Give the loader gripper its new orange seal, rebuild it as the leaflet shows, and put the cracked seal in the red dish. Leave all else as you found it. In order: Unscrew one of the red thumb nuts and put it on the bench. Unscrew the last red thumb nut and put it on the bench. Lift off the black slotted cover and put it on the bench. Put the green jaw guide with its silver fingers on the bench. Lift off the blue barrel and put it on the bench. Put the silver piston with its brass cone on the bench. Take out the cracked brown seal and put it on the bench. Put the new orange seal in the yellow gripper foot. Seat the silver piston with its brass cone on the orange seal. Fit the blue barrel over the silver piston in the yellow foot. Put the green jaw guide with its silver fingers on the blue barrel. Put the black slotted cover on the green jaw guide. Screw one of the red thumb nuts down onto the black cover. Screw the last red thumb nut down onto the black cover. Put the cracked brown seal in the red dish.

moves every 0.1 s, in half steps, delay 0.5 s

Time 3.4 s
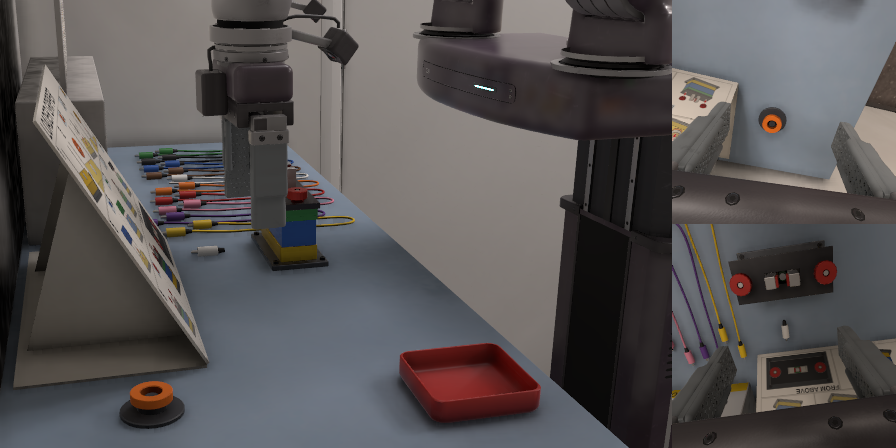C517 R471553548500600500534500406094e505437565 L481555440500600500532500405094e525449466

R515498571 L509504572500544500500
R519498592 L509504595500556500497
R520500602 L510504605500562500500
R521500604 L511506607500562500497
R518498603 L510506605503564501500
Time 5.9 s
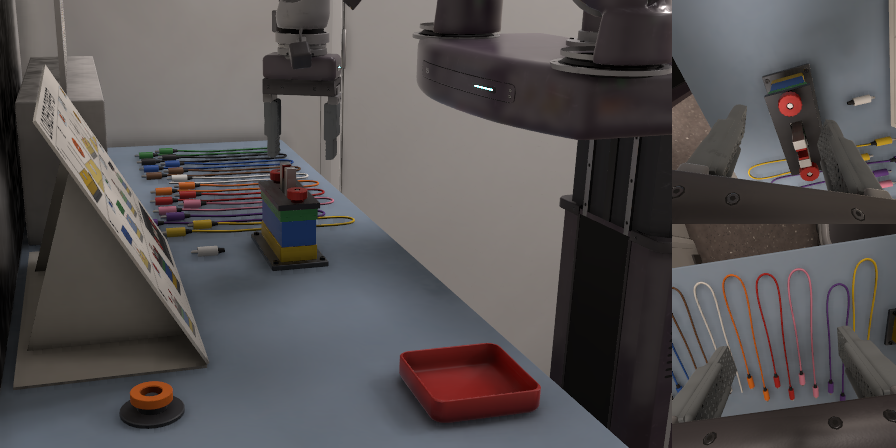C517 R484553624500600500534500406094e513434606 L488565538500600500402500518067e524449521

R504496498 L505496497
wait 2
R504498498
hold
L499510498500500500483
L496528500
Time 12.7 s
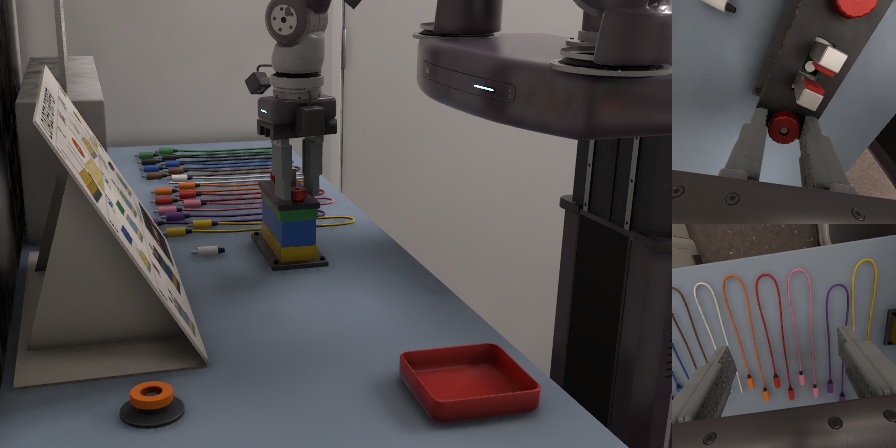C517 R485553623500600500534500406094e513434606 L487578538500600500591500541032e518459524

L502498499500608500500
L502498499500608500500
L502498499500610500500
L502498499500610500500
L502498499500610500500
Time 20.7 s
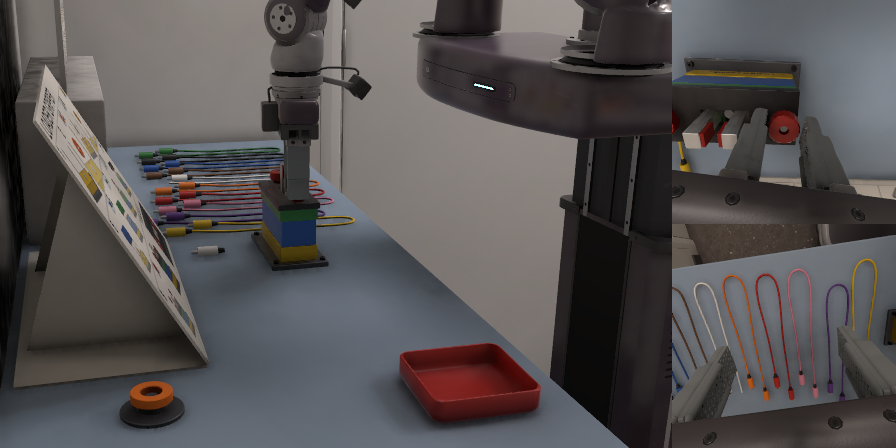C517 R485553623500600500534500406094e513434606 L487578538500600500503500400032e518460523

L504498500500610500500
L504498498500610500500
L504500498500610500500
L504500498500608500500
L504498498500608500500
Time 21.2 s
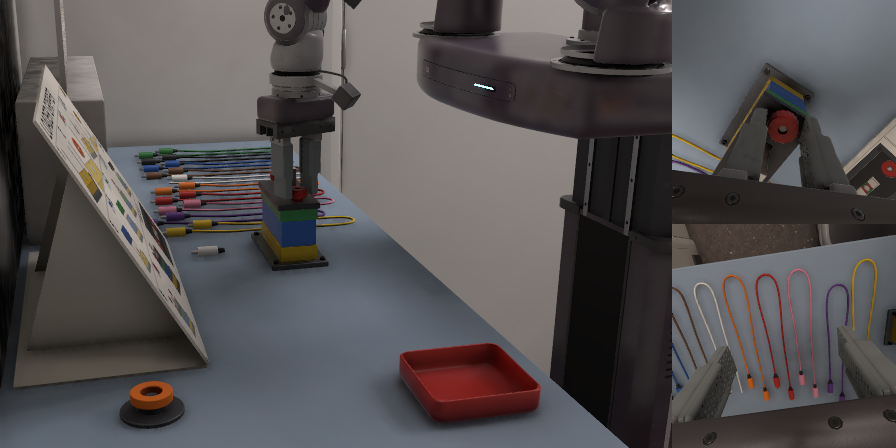C517 R485553623500600500534500406094e513434606 L486578538500600500416500446032e518460523

L502498499500608500500
L502498499500610500500
L504498498500610500500
L504498498500610500500
L504500498502610499500
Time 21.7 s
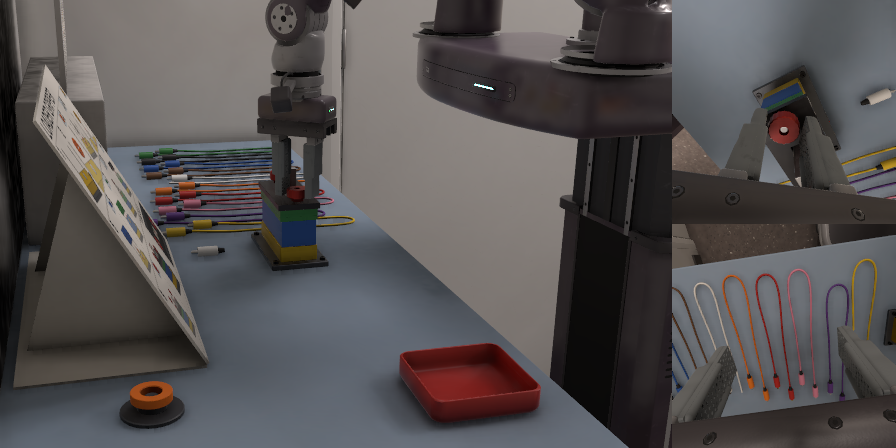C517 R485553623500600500534500406094e513434606 L487578538500600500411500545032e518460524

L503500496502582499500
L501498497500538500500
hold
L503498501501500502492
hold
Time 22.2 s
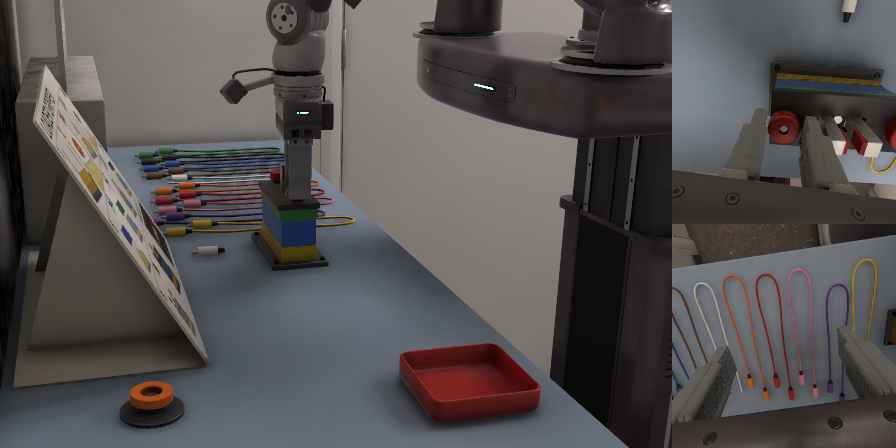C517 R485553623500600500534500406094e513434606 L487578538500600500493500600032e519459524

L504498498500498500500
L504498498500470500500
L504498498500426500496
L502498499500398500500
L502498499500392500500
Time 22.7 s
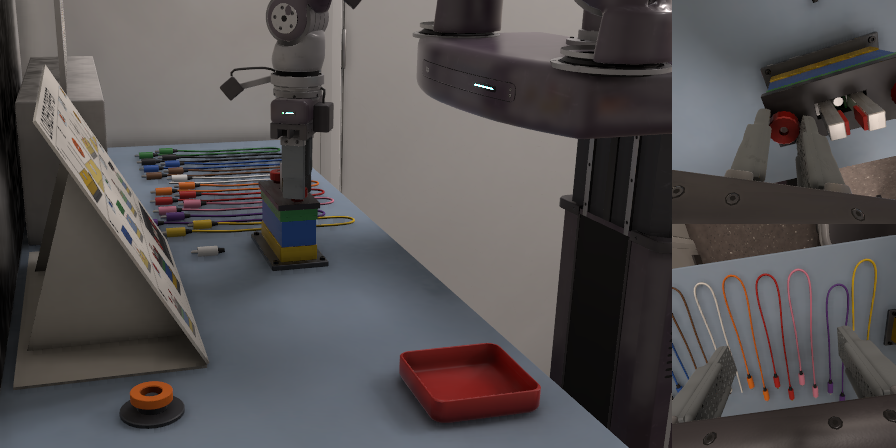C517 R485553623500600500534500406094e513434606 L487578538500600500520500598027e519460523

L502498499500392500500
L502498499500392500500
L502498499500390500500
L502498499500390500500
L502498499498390501500
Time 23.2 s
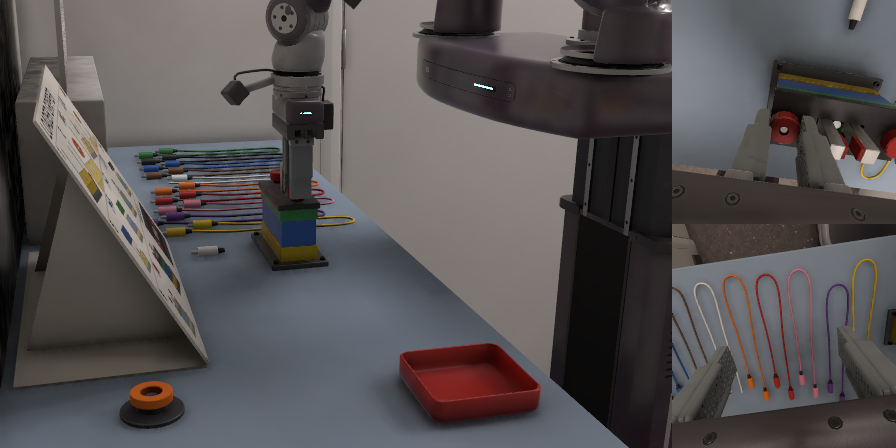C517 R485553623500600500534500406094e513434606 L487578538500600500464500593027e519460523

L502498499498390501500
L500498500500390500500
L500498500501390502500
L500498500501390502500
Re502500499 L499498498501392502500e494496501
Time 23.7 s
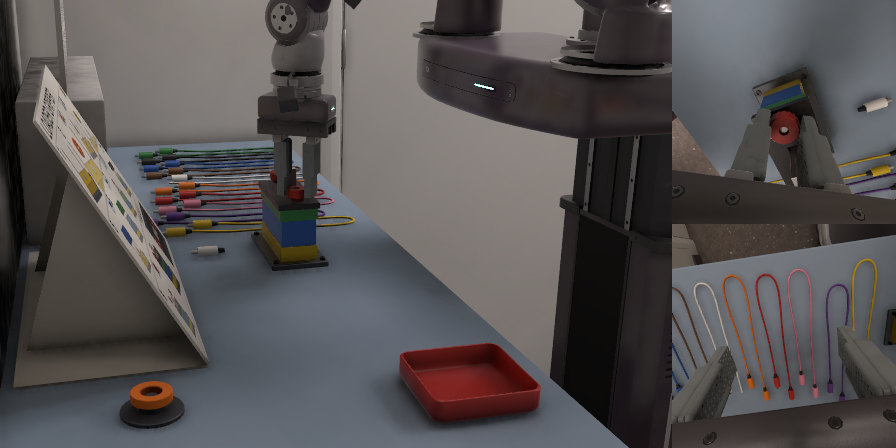C517 R485553623500600500534500406094e513434606 L487578538500600500402500517027e519460523

L501498497501390502500
L501498497501390502500
L501498497500390500500
L501498497500390500500
L501498497498390501500
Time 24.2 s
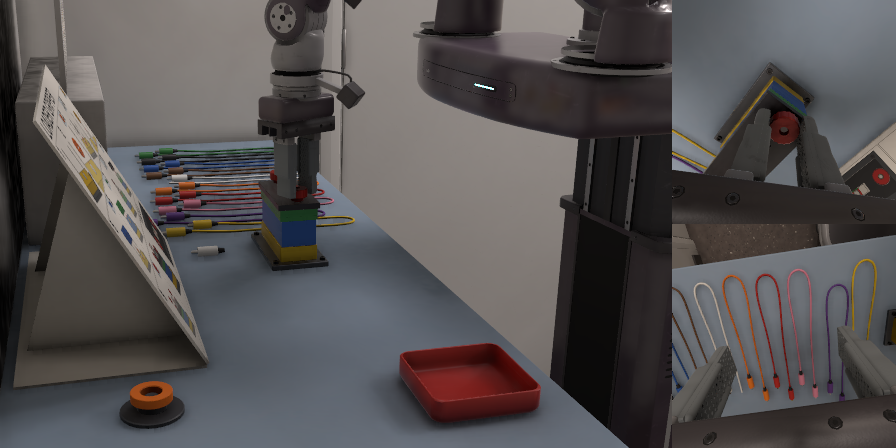C517 R485553623500600500534500406094e513434606 L487578538500600500435500424027e519460523

L501498497498390501500
L501498497499390503500
L501498497501390502500
L503498496500390500500
L503498496500392500500
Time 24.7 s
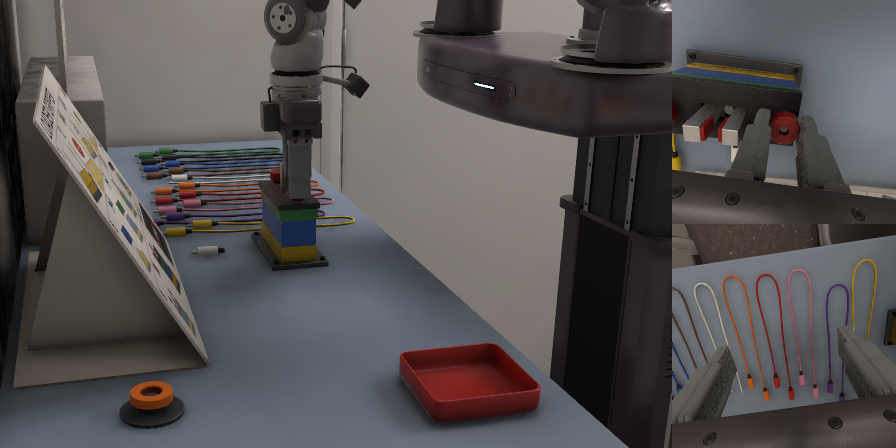C517 R485553623500600500534500406094e513434606 L487578538501600500532500405027e518459523

L503498496498392501500
L504498498498390501500
L504498498498390501500
L504498498500390500500
L504498498500420500500
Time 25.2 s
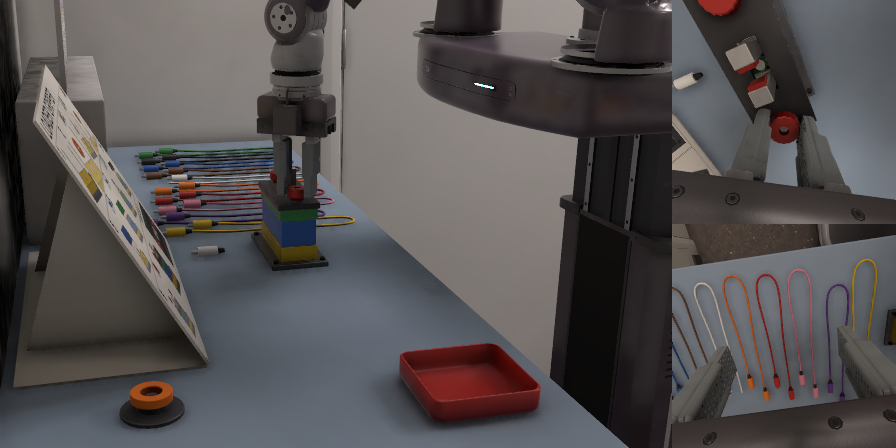C517 R485553623500600500534500406094e513434606 L487578538500600500598500480027e518459523

L504498498498462501500
hold
hold
L504498498500500500510
L504498498500500500505
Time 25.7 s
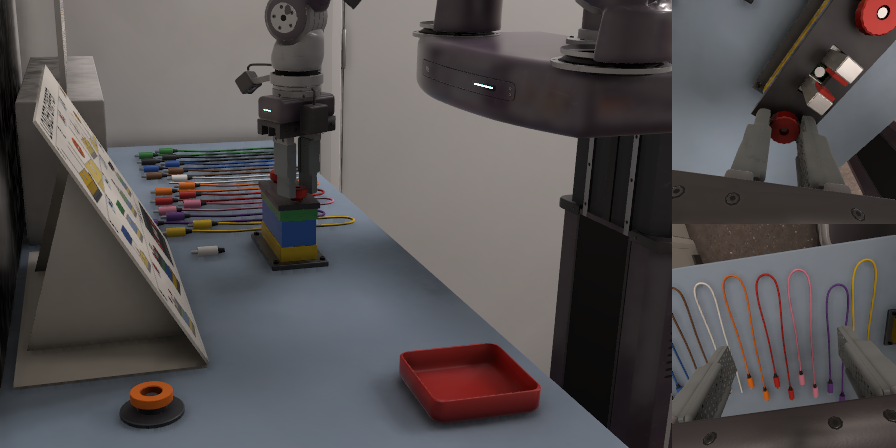C517 R485553623500600500534500406094e513434606 L487578538500600501569499572027e518459523

hold
L502498499500530500500
L502498499500574500500
L501498497500602500500
L501498497500608500500
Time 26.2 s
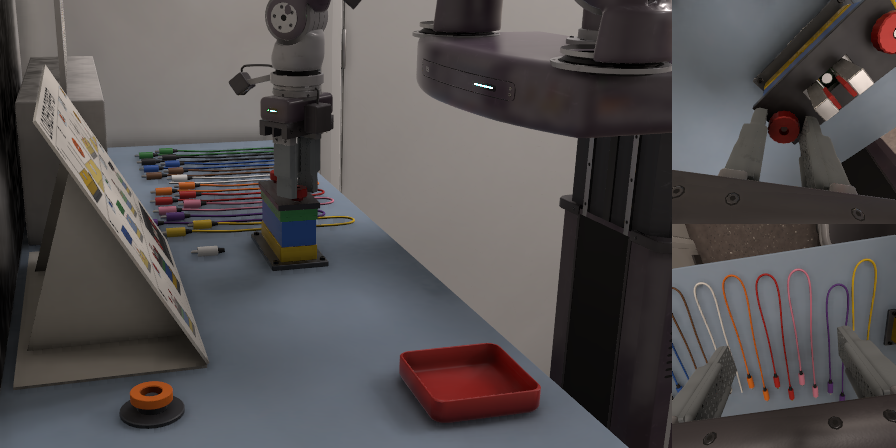C517 R485553623500600500534500406094e513434606 L487578538500600500563500578037e518459523

L501500497502610499500
L502500499502610499500
L502498499500610500500
L502498499500610500500
L502498499502610499500
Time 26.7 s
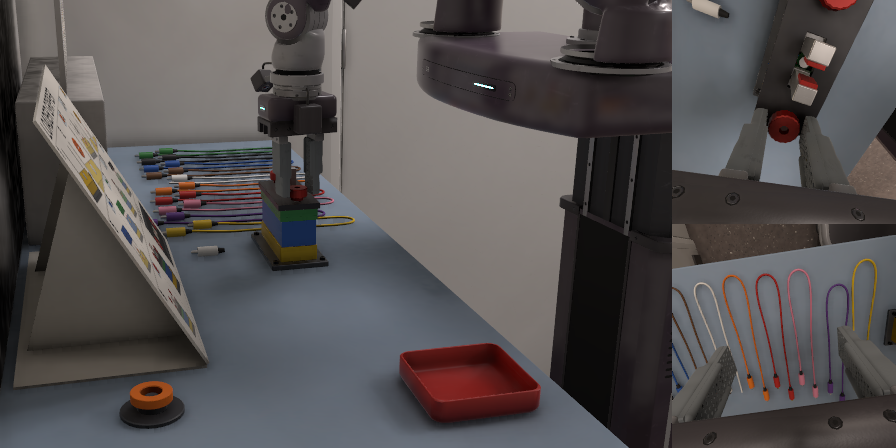C517 R485553623500600500534500406094e513434606 L487578538500600500595500532032e518459523

L502498499502610499500
L502498499500610500500
L502498499500610500500
L502498499500610500500
L502498499500610500500
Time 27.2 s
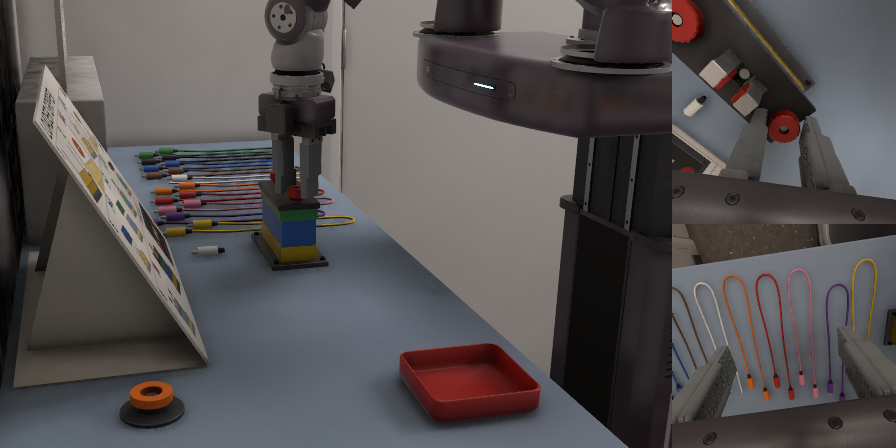C517 R485553623500600500534500406094e513434606 L487578538500600500576500435032e518459523

L503500501500610500500
L503500501500610500500
L502498499500608500500
L502498499500610500500
L504498498500610500500
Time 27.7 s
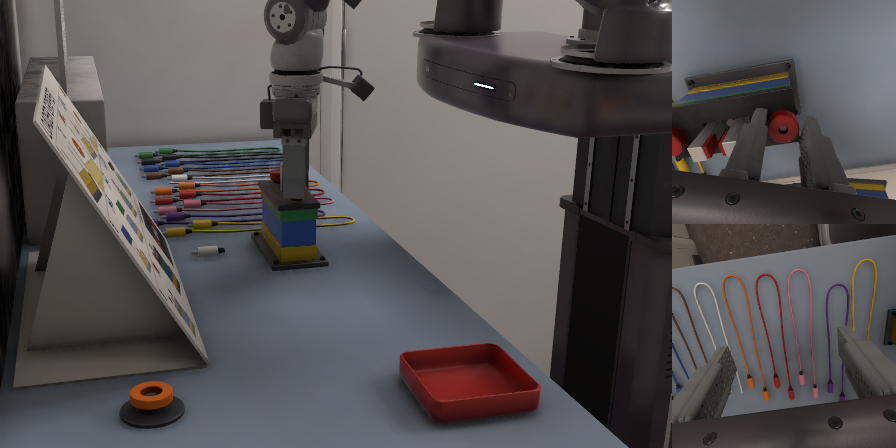C517 R485553623500600500534500406094e513434606 L487578538500600500482500402032e518459523

L504498498500610500500
L504498498500610500500
L504498498500608500500
L504498498500610500500
L502498499500610500500
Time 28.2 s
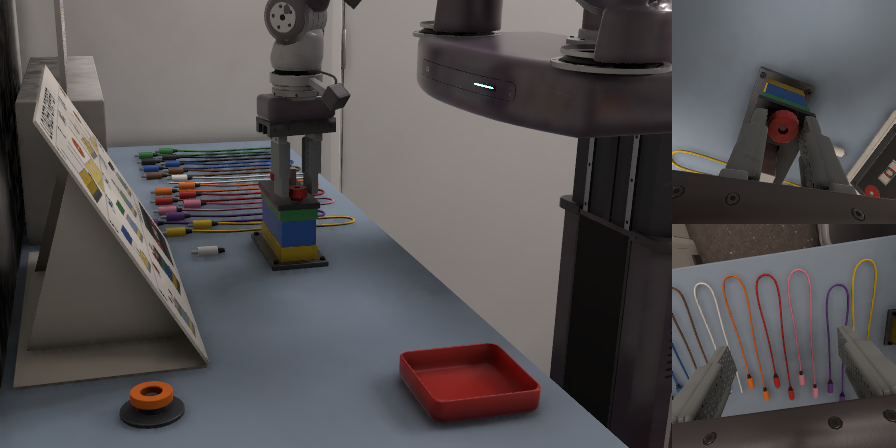C517 R485553623500600500534500406094e513434606 L487578538500600500406500465032e518460523

L502500499500610500500
L504500498500610500500
L504498498500610500500
L502498499502610499500
L502498499502580499500
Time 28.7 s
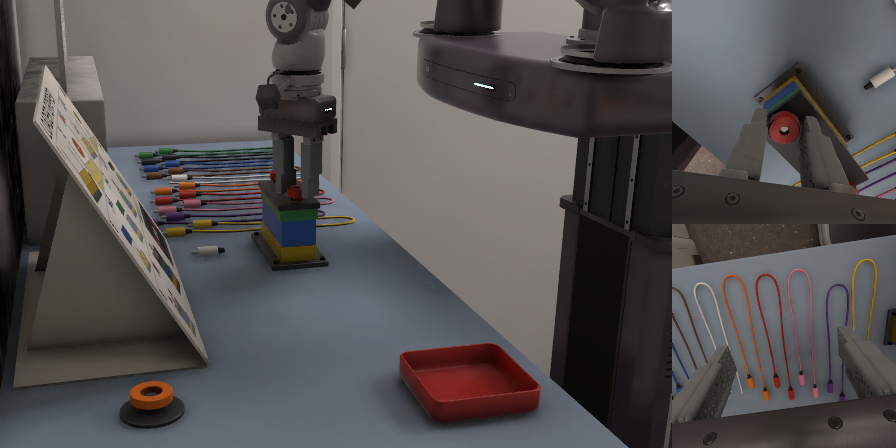C517 R485553623500600500534500406094e513434606 L487578538500600500422500563032e519459523

L504498498500534500500
L504498498
L502498499501500502492
hold
L502498499500500500500
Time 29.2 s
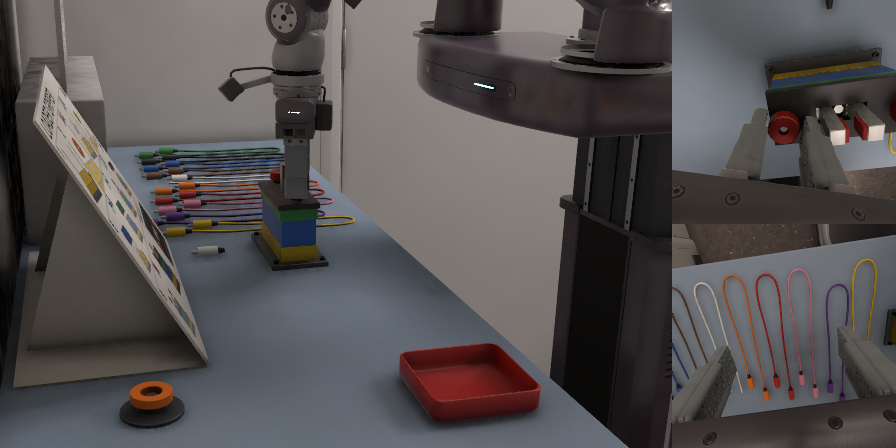C517 R485553623500600500534500406094e513434606 L487578538500600500512500599032e519459523

L502498499500472500500
L502498499500426500496
L502498499500398500500
L502498499500392500500
L502498499498390501500
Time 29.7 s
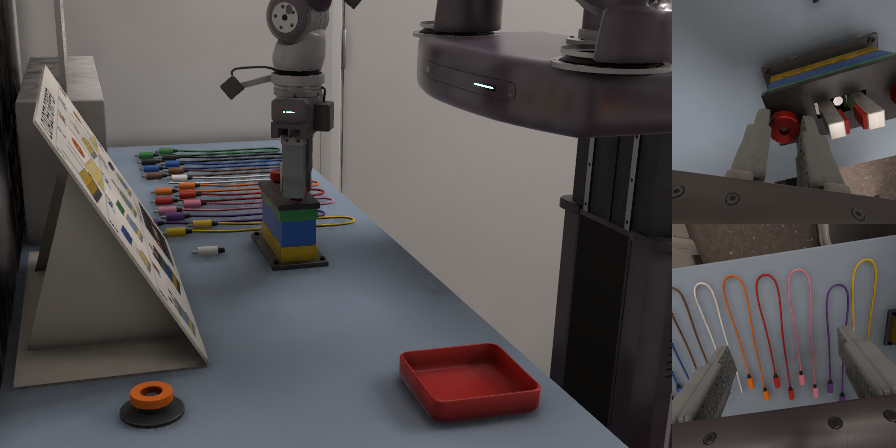C517 R485553623500600500534500406094e513434606 L487578538500600500520500598027e519459523

L502498499498390501500
L502498499500390500500
L502498499500392500500
L502498499500390500500
L502498499500390500500
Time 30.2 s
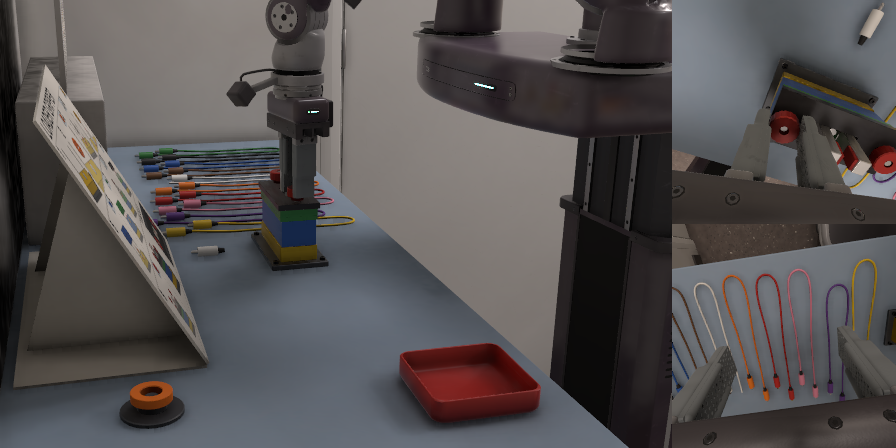C517 R485553623500600500534500406094e513434606 L487578538500600500446500584027e519459523

L501498497500390500500
L501498497500392500500
Re502500499 L501498497498392501500e493496504
L501498497498390501500
L501498497500390500500
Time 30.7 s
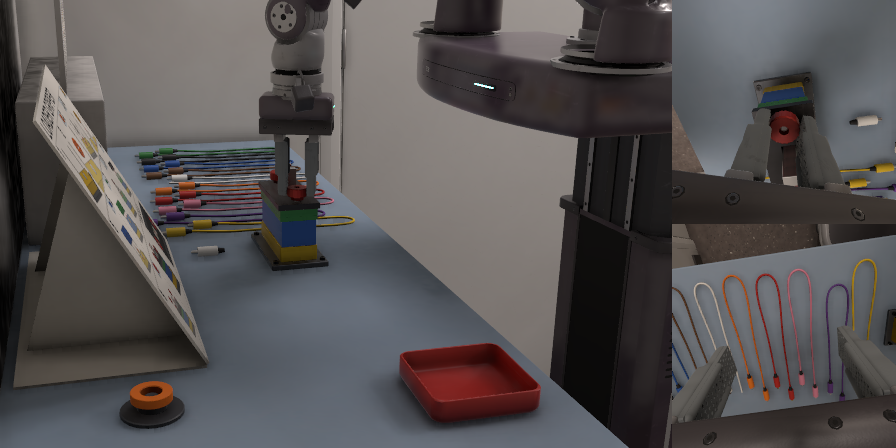C517 R485553623500600500534500406094e513434606 L487578538500600500400500496027e519459523

L501498497501390502500
L501498497499390503500
L501498497498392501500
L501498497500392500500
L501498497500388500500
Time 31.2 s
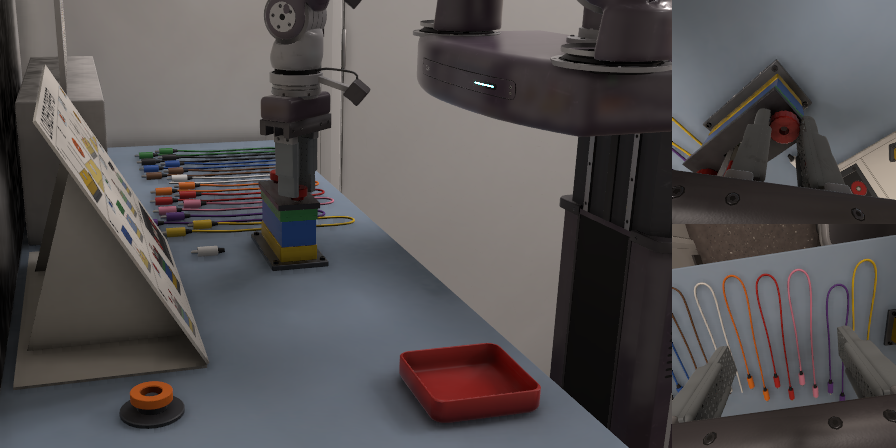C517 R485553623500600500534500406094e513434606 L487578538501600500452500412027e518459524

L503498496498390501500
L503498496498392501500
L504498498500390500500
L504498498500388500500
L504498498498390501500
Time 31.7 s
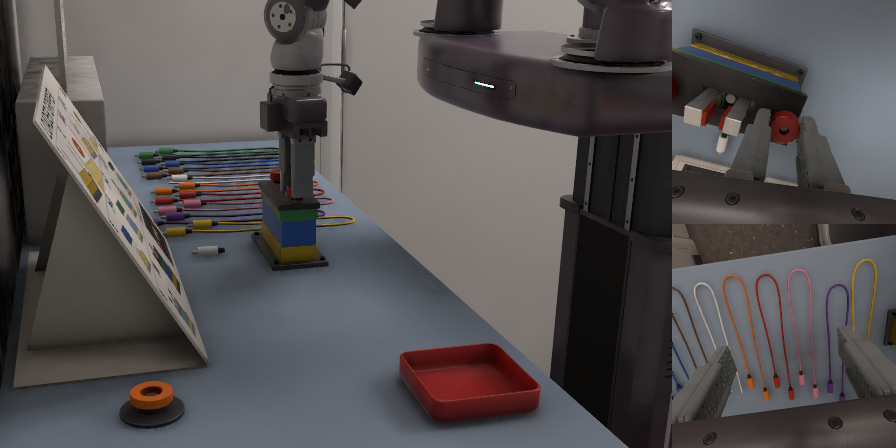C517 R485553623500600500534500406094e513434606 L487578538501600500551500414027e518459523

L504498498498390501500
L504498498500390500500
L504498498501392502500
L502498499499420503500
L502498499500464500500
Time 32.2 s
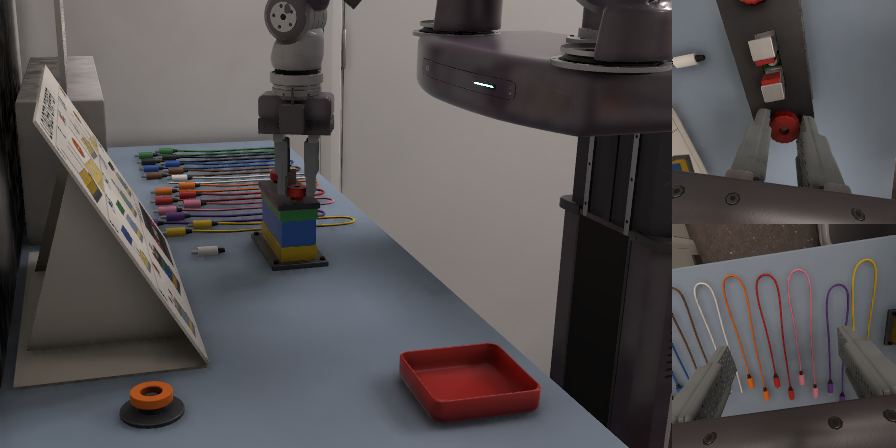C517 R485553623500600500534500406094e513434606 L487577538500600500600500500027e518459523

hold
hold
L502498499500500500510
L502498499500500500505
hold
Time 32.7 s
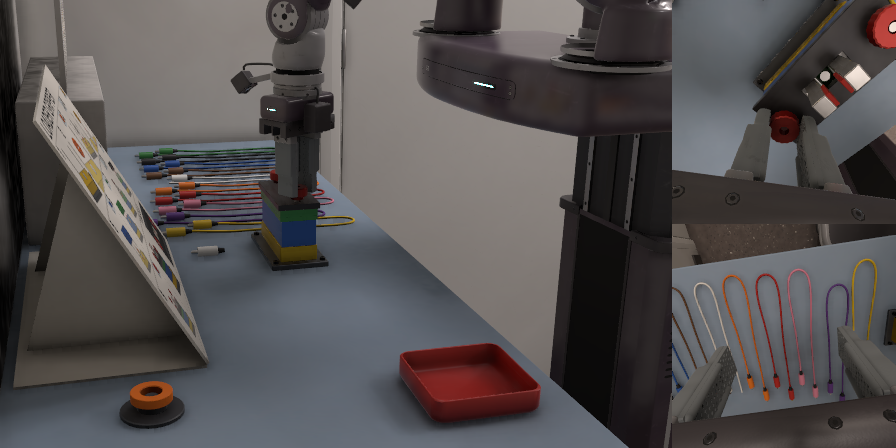C517 R485553623500600500534500406094e513434606 L487577538500600500564500577027e518459523

hold
L504500498500510500500
L504500498500550500500
L501498497500590500500
L501498497500608500500
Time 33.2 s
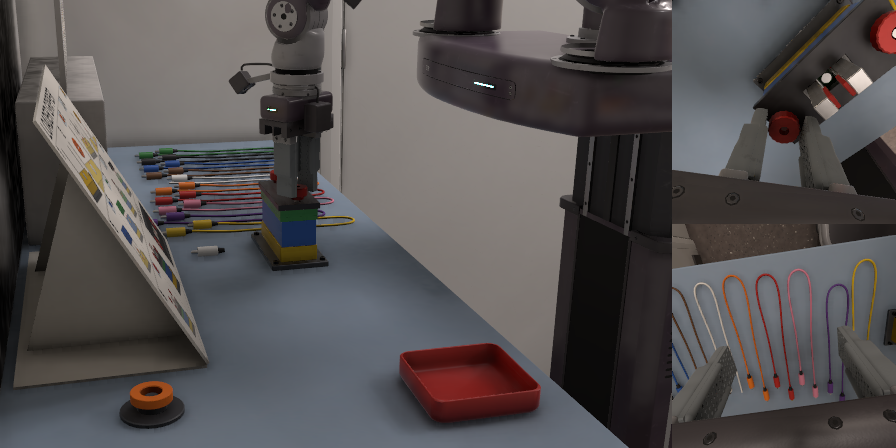C517 R485553623500600500534500406094e513434606 L487577538500600500563500578032e518459523

L502498499500610500500
L502498499500610500500
L502498499502612499500
L502498499502610499500
L502498499500608500500
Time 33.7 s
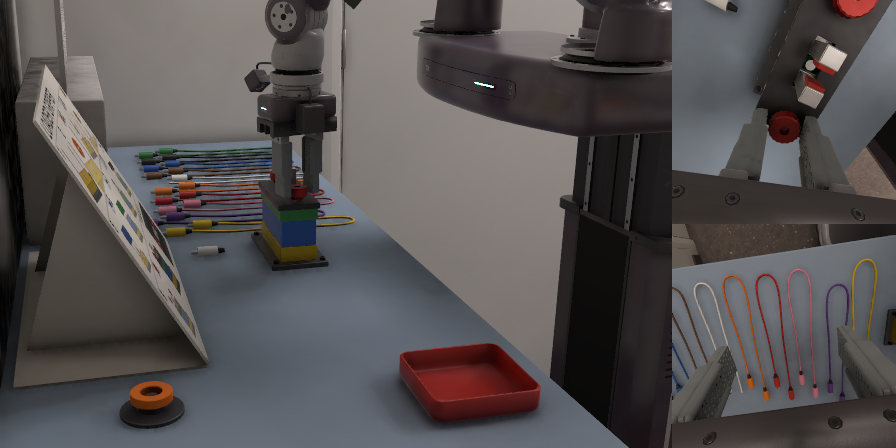C517 R485553623500600500534500406094e513434606 L487577538500600500591500541032e518459523

L502498499500608500500
L502498499500610500500
L502500499500610500500
L502500499500610500500
L502498499500610500500
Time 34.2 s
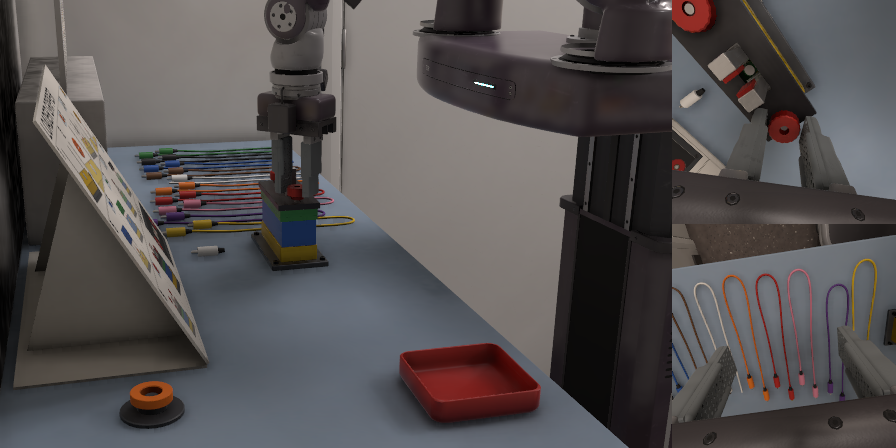C517 R485553623500600500534500406094e513434606 L487577538500600500582500443032e518459523

L502498499500610500500
L504498498499608498500
L504498498499610498500
L503498501500608500500
L503498501502610499500
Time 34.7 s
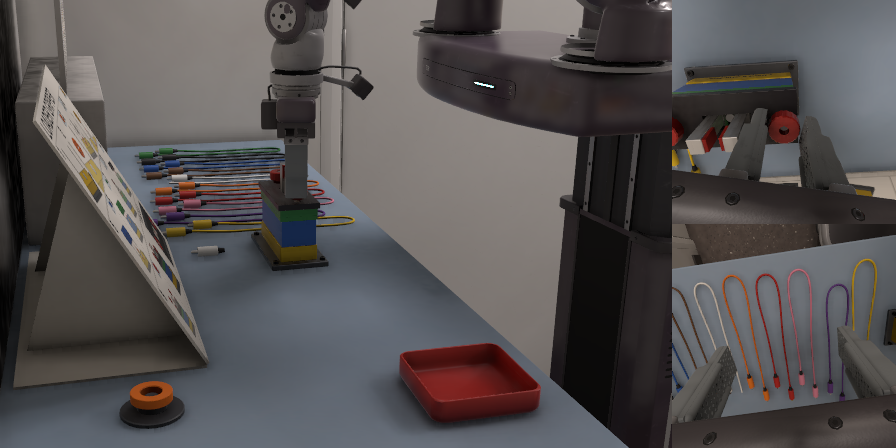C517 R485553623500600500534500406094e513434606 L487578538500600500492500400032e518459523

L504498498500610500500
L504498498500610500500
L504500498500610500500
L502500499500610500500
L502498499500610500500
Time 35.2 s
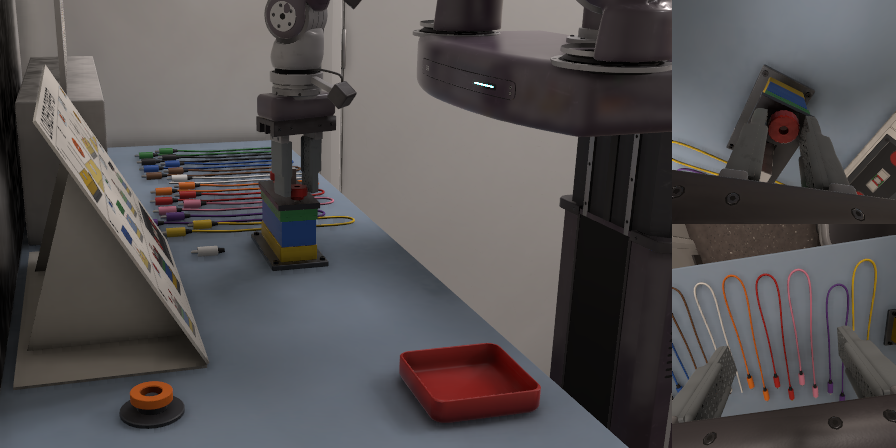C517 R485553623500600500534500406094e513434606 L487577538500600500410500455032e519459524

L502498499500610500500
L504498498502608499500
L504498498502610499500
L503498496500608500500
L504498498501598502500
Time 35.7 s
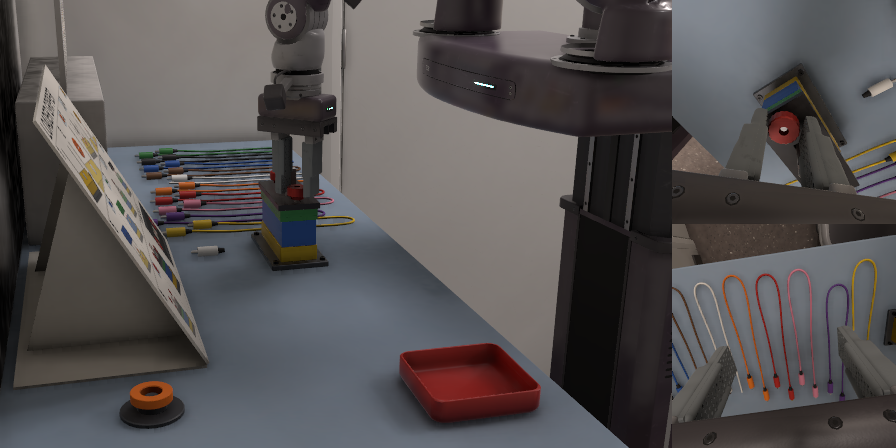C517 R485553623500600500534500406094e513434606 L487578538500600499416500555032e519459524

L502498499501558502500
L502498499500522500500
hold
L502500499500498500492
hold
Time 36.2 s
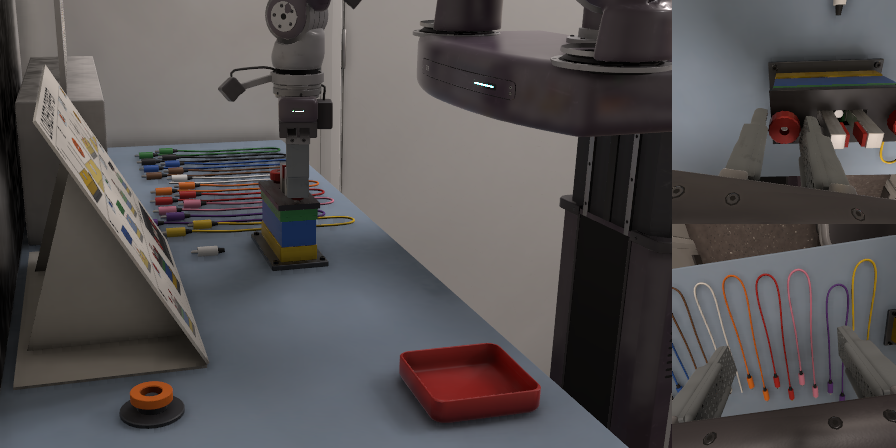C517 R485553623500600500534500406094e513434606 L487577538500600500503500600032e519459523

hold
hold
L502498499500490500496
L502498499500454500500
L502498499500416500500
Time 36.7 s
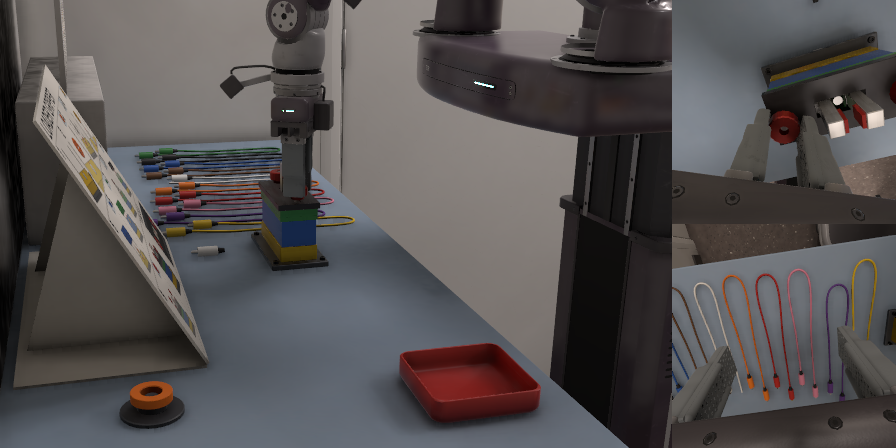C517 R485553623500600500534500406094e513434606 L487577538500600500520500598027e519459523

L502498499501400502500
L502498499501398502500
L502498499500396500500
L502498499500396500500
L502498499500398500500
L502498499500398500500
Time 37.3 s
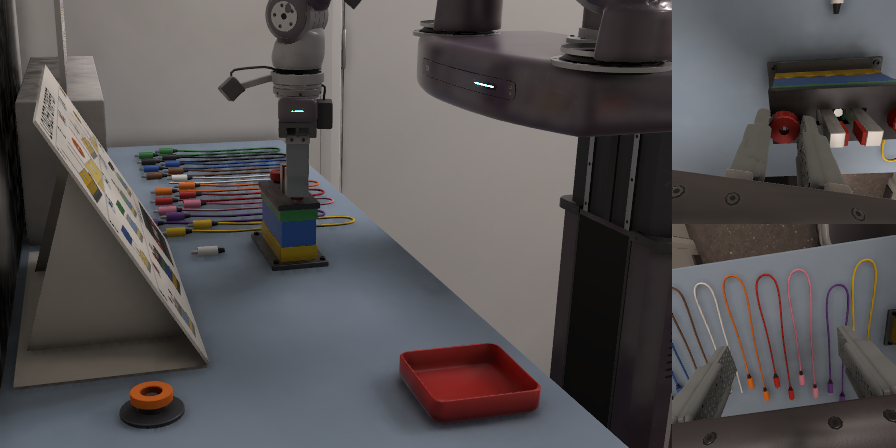C517 R485553623500600500534500406094e513434606 L487577538500600500486500599027e519459523

L502498499500396500500
L502496499500396500500
L502496499500396500500
L502496499500396500500
L501496497500396500500
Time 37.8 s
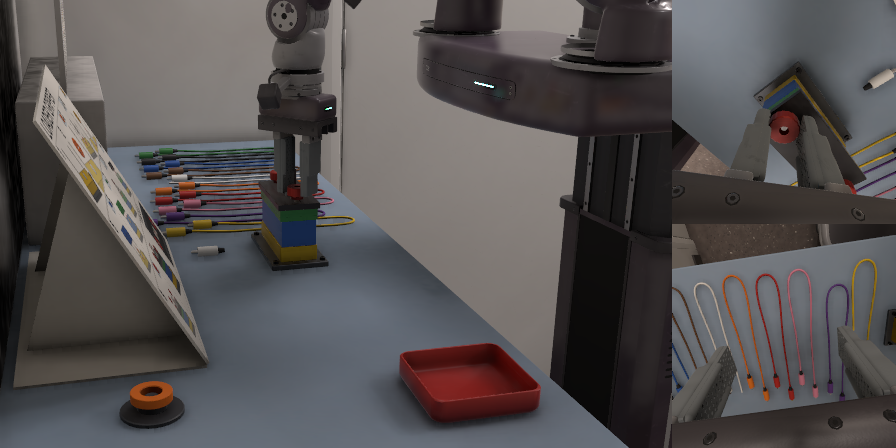C517 R485553623500600500534500406094e513434606 L487577538500600500410500544027e519459523

L501496497500398500500
L501496497498398501500
L501496497498396501500
L501496497500396500500
L501496497501396502500
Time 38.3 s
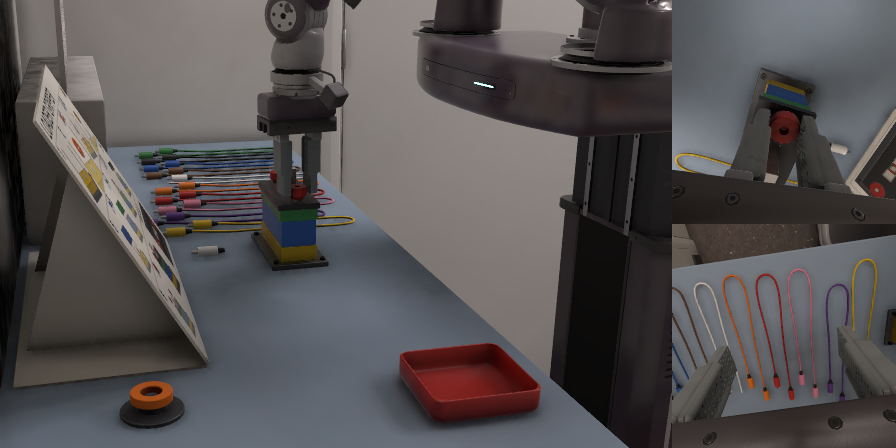C517 R485553623500600500534500406094e513434606 L487577538500600500413500451027e519459523

L501496497499398503500
L501496497498396501500
L504496498500396500500
L502498499501406502500
L502498499501444502500
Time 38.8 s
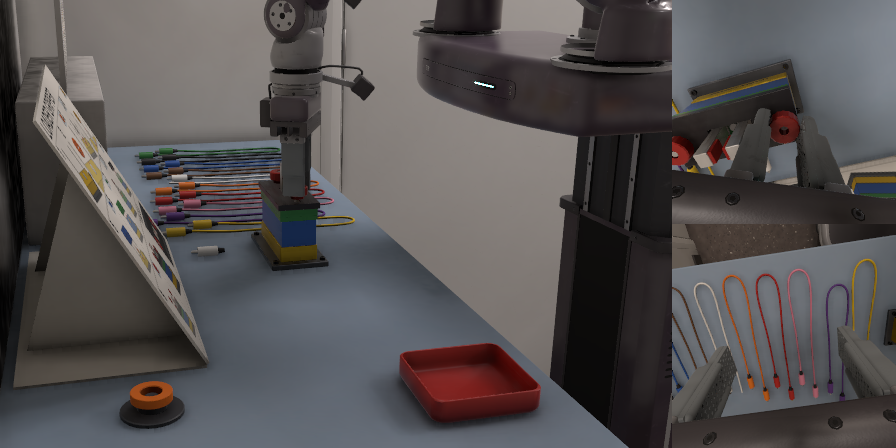C517 R485553623500600500534500406094e513434606 L487577538501600500492500400027e519459523

hold
L504498498500498500500
hold
L502494499
L502478499
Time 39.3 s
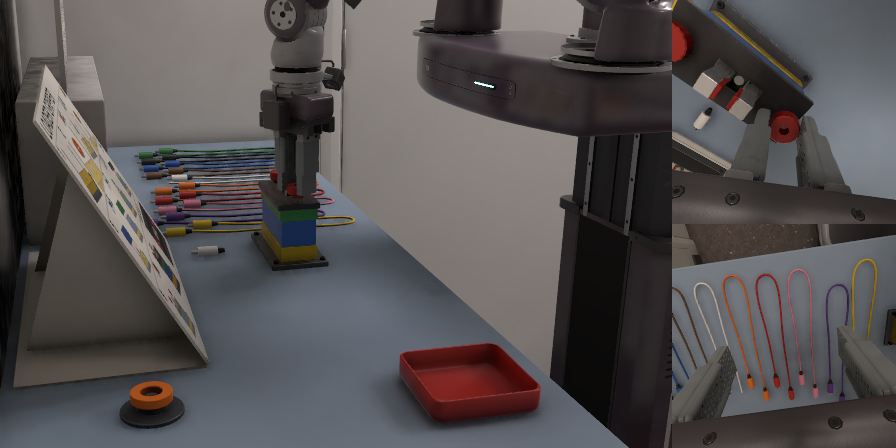C517 R485553623500600500534500406094e513434606 L487577538500600500576500435027e519459523

L503464496500502500500
L504462491500510500500
L508470485500520500500
L510488477500542500500
L513510468499562498500
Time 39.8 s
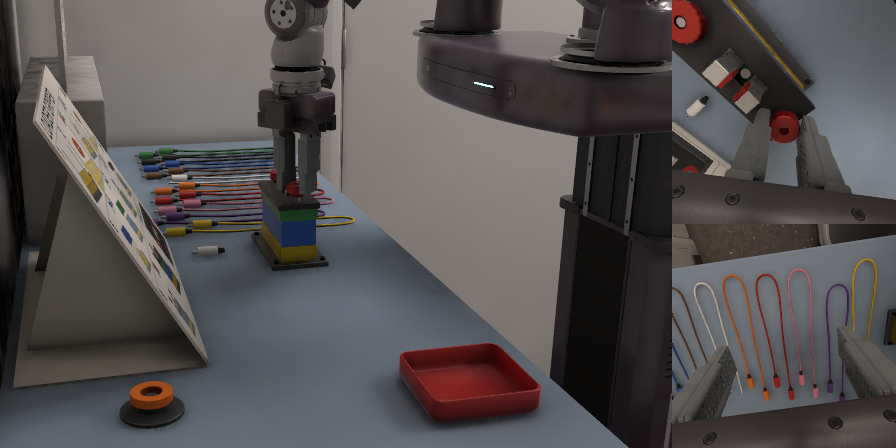C517 R485553623500600500534500406094e513434606 L487576538500600500581500442027e519459523

L514528461499572498500
L514542459500572500500
L513550460501572502500
L514554461500574500500
L515556460500572500500
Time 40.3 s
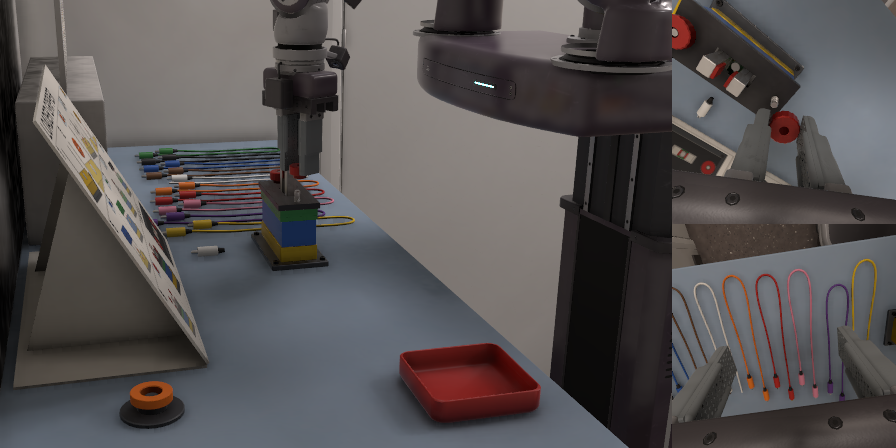C517 R485553623500600500534500406094e513434606 L488570534500600500565500424027e523453520

L514556461501572502500
L514556461499572503500
L514556466498564501500
L508550480500536500500
L505542493
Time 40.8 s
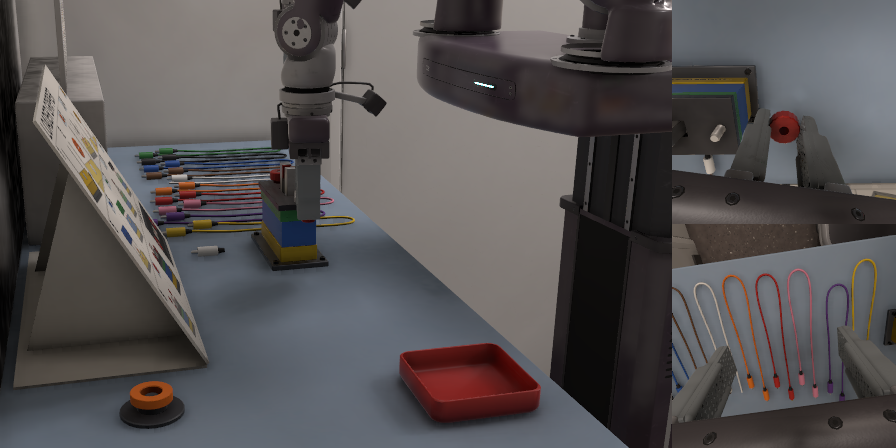C517 R485553623500600500534500406094e513434606 L491583524501600500502500400027e517459516

L504528498
L502516499
hold
hold
hold
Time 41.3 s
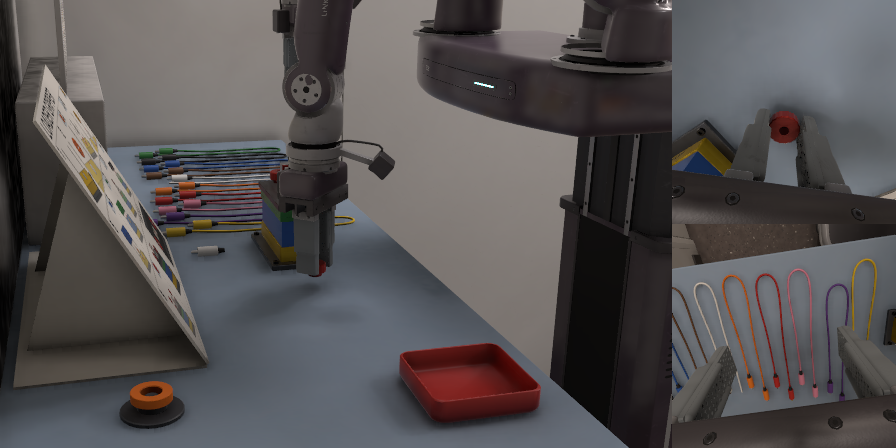C517 R485553623500600500534500406094e513434606 L494598516501600500454501411027e511471512

L504500498500500500519
hold
hold
hold
L502494499
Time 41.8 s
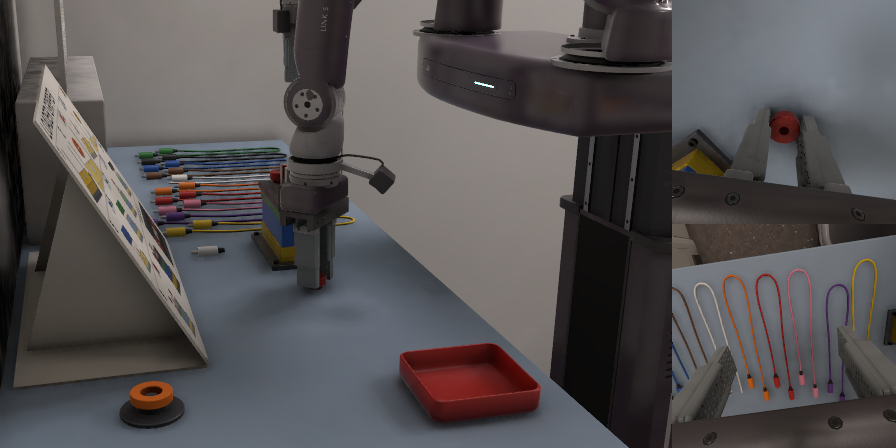C517 R485553623500600500534500406094e513434606 L494601516501600500454500411027e509475512

L502474499
L502450499
L502428499
L501416502500502500500
L500414509500510500500
L497422524500522500497
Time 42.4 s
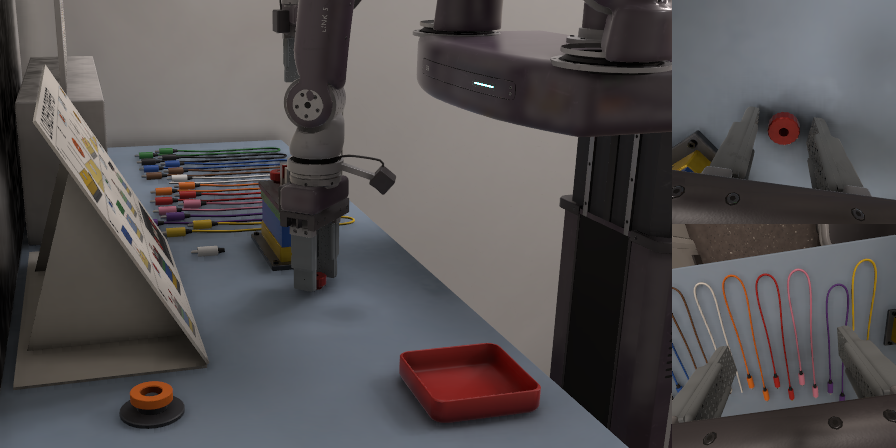C517 R485553623500600500534500406094e513434606 L494601516501600500454500411046e510475512

L487442552499546498500
L479460576499568498500
L475468590500576500500
L474470593500578500497
L476472592502578499500
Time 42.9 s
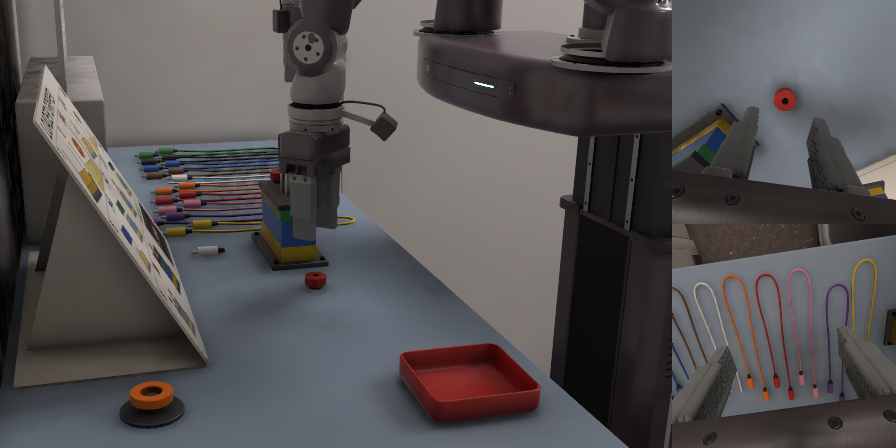C517 R485553623500600500534500406094e513434606 L493582517500600500451500413046e517459511

R503498496 L476474592502580499500
L475476590502578499500
L476484587502574499497
L481500576503564501500
L486522555501548502500
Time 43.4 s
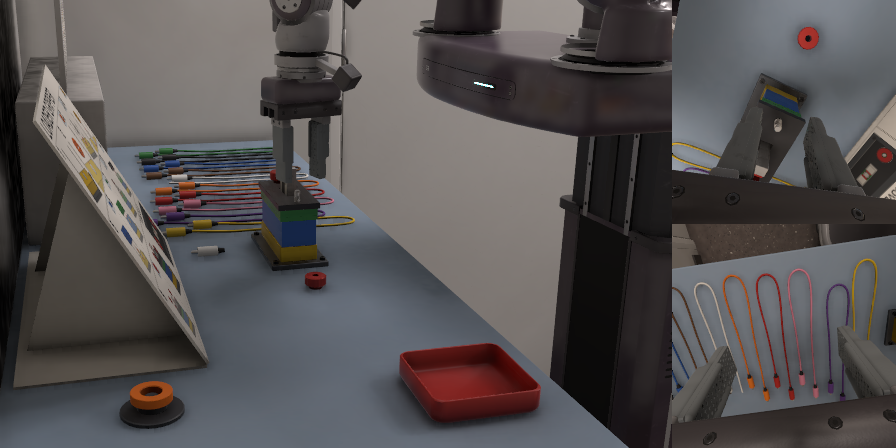C517 R485553624500600500534500406094e513434606 L487571537500600499411499455040e522454521

L492546529501526502500
L497558508
L502544499
L503526496
L504512498
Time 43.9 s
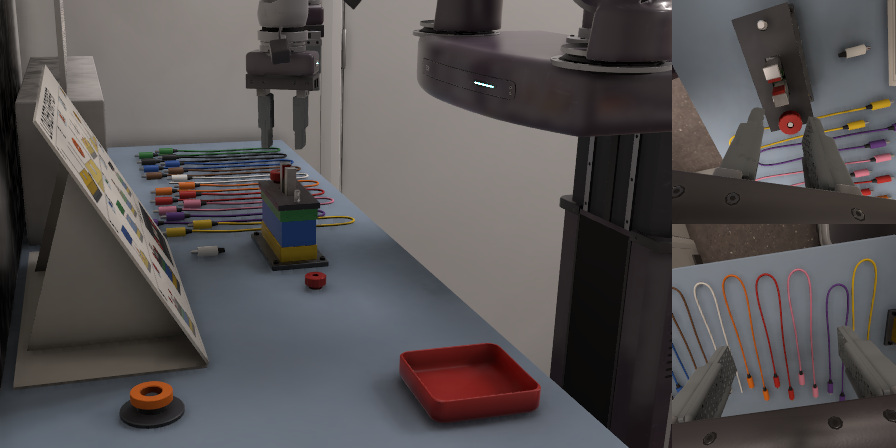C517 R485553623500600500534500406094e513434605 L480567560500600499403501523037e522460533

L504504498500500500482
L502500499
hold
hold
hold
